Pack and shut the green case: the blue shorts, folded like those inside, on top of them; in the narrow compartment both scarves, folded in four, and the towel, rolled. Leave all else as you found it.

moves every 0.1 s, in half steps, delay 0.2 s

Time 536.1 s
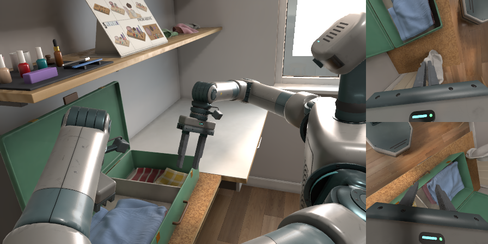C522 R492632462471590467419459459056e564591548 L433610368471595510580530448007e468564280

R479488466473530502500 L521428497505508515500e516468491
R479486466474530504500 L521428497503508513500
R480486467474528504500 L521430497502508514500
R480488467474528504500 L520432499502508514500
R481488466473528502500 L516434500502506514500
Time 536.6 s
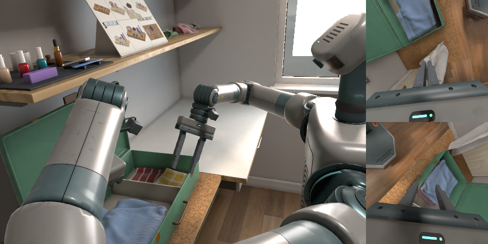C522 R487630456462583459413453484056e564594548 L436596368462592513574538445007e471558278

R483488467472526498500 L516436500502506514500
R483488467470524496500 L514438501500506513500
R484490469469522495500 L514440501500506513497
R485488468469522495500 L513442500501506510500
R485490468468522493500 L513442500501506510500
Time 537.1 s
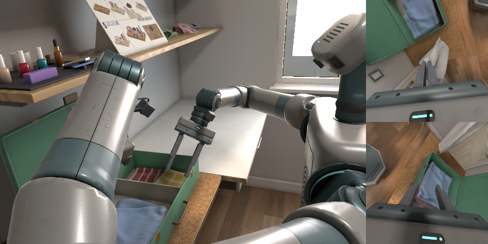C522 R483628449454575452413452509056e564597547 L439584368455588516568545442007e473553277

R487488469468522493500 L513444500501506510500
R487490469468520493500 L511444501499506511500e510474502
R487488469466520495500 L511444501500506513500
R487488469468520493500 L511446504500506513500
R487488472468522493500 L511448504500506513500
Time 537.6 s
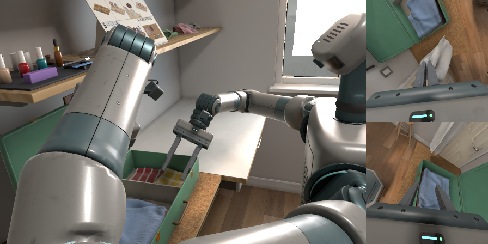C522 R480626443449566444414461532056e563603546 L441573368450585518562550439007e475548278

R487488472468522493500 L510450502499506511500
R488490474469520495500 L507452502501506510500
R489490475472518495500 L507458502499506508500
R493492480479514497500e498520494 L505466503501504507500
R495494485485510497500e498516494 L504474502501504507500
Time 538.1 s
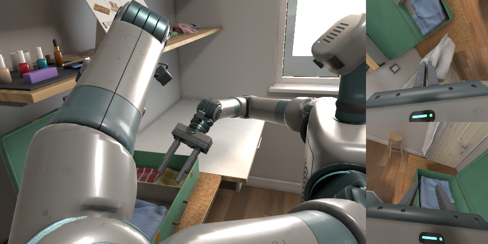C522 R477624438444556439418474551056e563609545 L443563368444581520556554437007e477544278

R498496491e499508498
hold
hold
hold
hold
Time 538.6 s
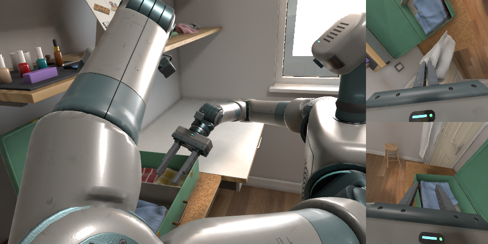C522 R475623435441550437421482559056e562612544 L443558369442579521553556436006e478542278

hold
hold
hold
hold
hold
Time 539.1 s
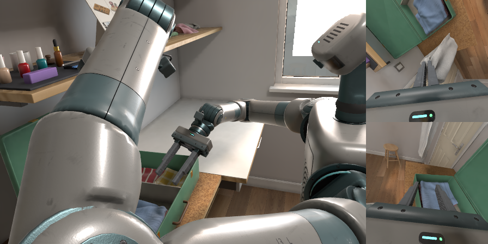C522 R475623435441550437421482559056e562612544 L443558369442579521553556436006e478542278

hold
hold
hold
hold
hold
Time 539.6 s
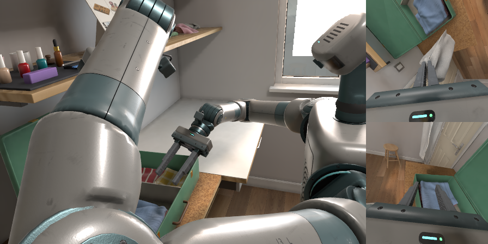C522 R475623435441550437421482559056e562612544 L443558369442579521553556436006e478542278

hold
hold
hold
hold
hold
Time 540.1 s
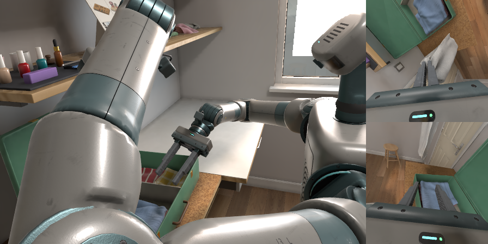C522 R475623435441550437421482559056e562612544 L443558369442579521553556436006e478542278

hold
hold
hold
hold
hold
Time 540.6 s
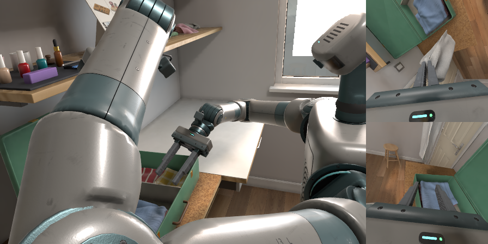C522 R475623435441550437421482559056e562612544 L443558369442579521553556436006e478542278

hold
hold
hold
hold
hold
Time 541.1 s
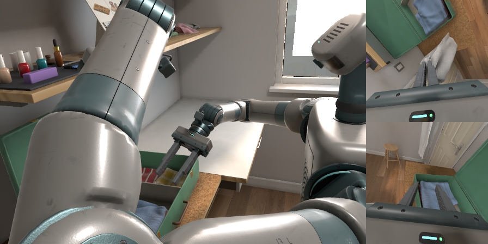C522 R475623435441550437421482559056e562612544 L443558369442579521553556436006e478542278

hold
hold
hold
hold
hold
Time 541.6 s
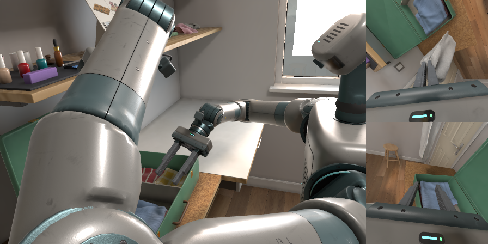C522 R475623435441550437421482559056e562612544 L443558369442579521553556436006e478542278

hold
hold
hold
hold
hold
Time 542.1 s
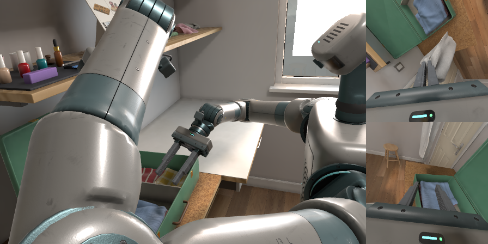C522 R475623435441550437421482559056e562612544 L443558369442579521553556436006e478542278

hold
hold
hold
hold
hold
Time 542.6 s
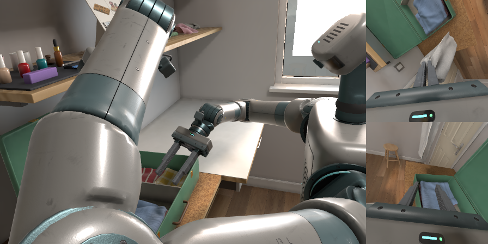C522 R475623435441550437421482559056e562612544 L443558369442579521553556436006e478542278

hold
hold
hold
hold
hold
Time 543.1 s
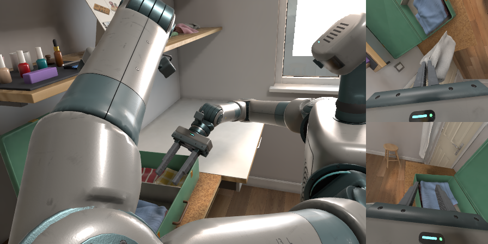C522 R475623435441550437421482559056e562612544 L443558369442579521553556436006e478542278

hold
hold
hold
hold
hold
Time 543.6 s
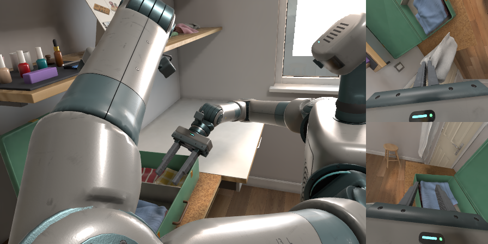C522 R475623435441550437421482559056e562612544 L443558369442579521553556436006e478542278

hold
hold
hold
hold
hold
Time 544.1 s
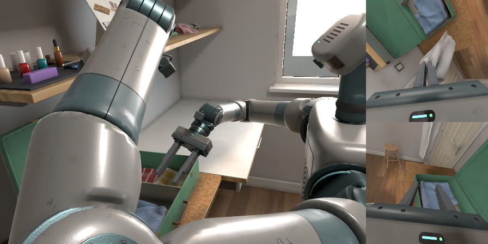C522 R475623435441550437421482559056e562612544 L443558369442579521553556436006e478542278

hold
hold
hold
hold
hold
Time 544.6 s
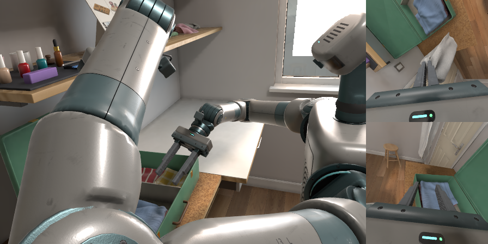C522 R475623435441550437421482559056e562612544 L443558369442579521553556436006e478542278

hold
hold
hold
hold
hold
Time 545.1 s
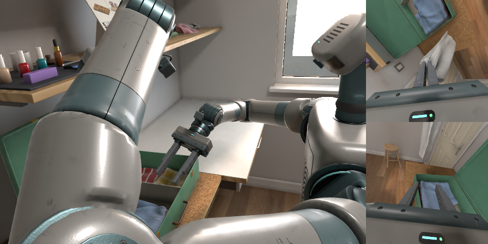C522 R475623435441550437421482559056e562612544 L443558369442579521553556436006e478542278

hold
hold
hold
hold
hold
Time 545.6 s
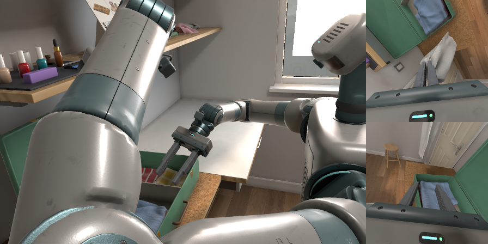C522 R475623435441550437421482559056e562612544 L443558369442579521553556436006e478542278

hold
hold
hold
hold
hold
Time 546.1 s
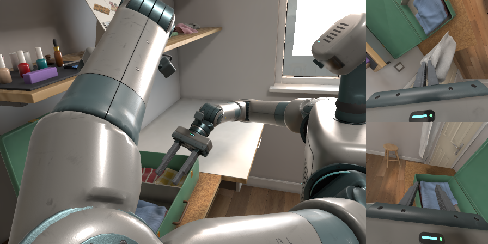C522 R475623435441550437421482559056e562612544 L443558369442579521553556436006e478542278

hold
hold
hold
hold
hold
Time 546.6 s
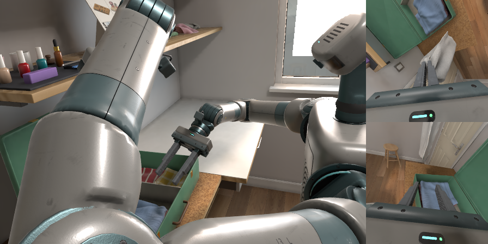C522 R475623435441550437421482559056e562612544 L443558369442579521553556436006e478542278

hold
hold
hold
hold
hold
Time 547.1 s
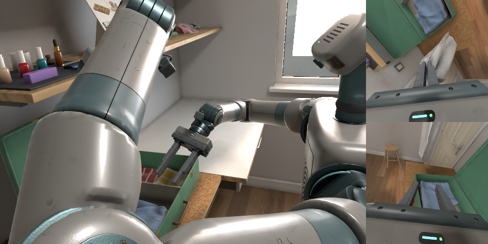C522 R475623435441550437421482559056e562612544 L443558369442579521553556436006e478542278

hold
hold
hold
hold
hold
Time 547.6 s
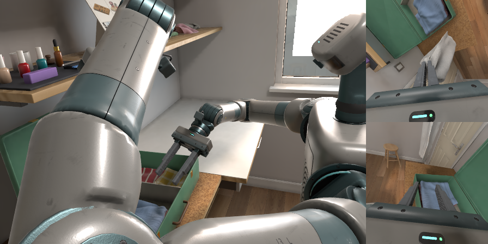C522 R475623435441550437421482559056e562612544 L443558369442579521553556436006e478542278

hold
hold
hold
hold
R499490496496502501500
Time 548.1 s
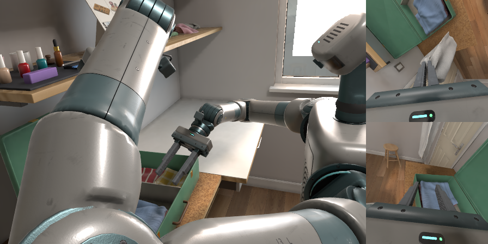C522 R475623435441550437421482559056e562612544 L443558369442579521553556436006e478542278

R495482488491502502500
R487470479484502506500
R482460470478502508500
R476448463475502511500
R474440457471502512500
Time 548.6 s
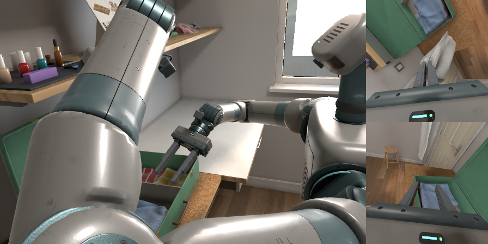C522 R474621433440547436422483560056e562613543 L443558369442579521553556436006e478542278

R471434454468502515500
R470432452465502514500
R468430454465502514500e463550463
R469430455465502514500e463552460
R472434458466502513500
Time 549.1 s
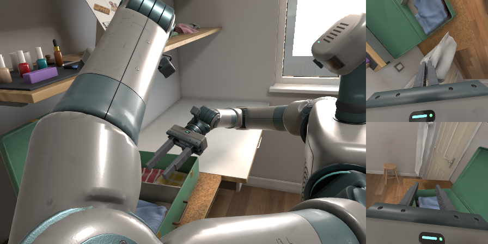C522 R469610425436529429424489564056e556620539 L443558369442579521553556436006e478542278

R476442463471502512500
R481454469477502510500
R486464478482502507500
R493478485488502505500
hold
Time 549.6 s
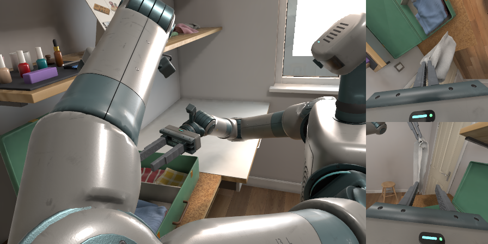C522 R463598417434508426425497566056e549630531 L443558369442579521553556436006e478542278

R502494499
hold
hold
hold
hold
